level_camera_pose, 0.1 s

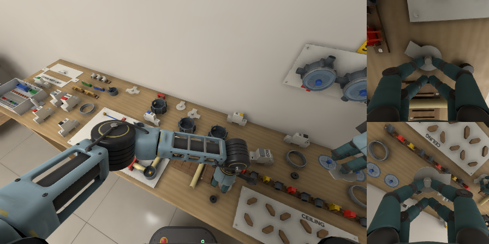R 434 404 173, 0 100 0, -98 0 -18, 8, tips 19 -13 130, 19 12 131, -19 6 130, -19 -5 130. L 141 603 189, 1 100 0, -48 1 -87, 12, tips 18 14 131, 19 -14 132, -19 -7 132, -19 9 131. Base. Head 0 52. Camera 1476, 0 79 61, 100 0 0
R609601293500600500402500482008t500500500i500500500m500500500r500500500 L535651297501600500452501413012t500500500i500500500m500500500r500500500 B500500500 E500500

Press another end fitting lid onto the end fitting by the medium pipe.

R609601293500600500402500482000t500508497i500486494m500487494r500513494 L535651297501600500452501413007t500496498i500506497m500507497r500493498
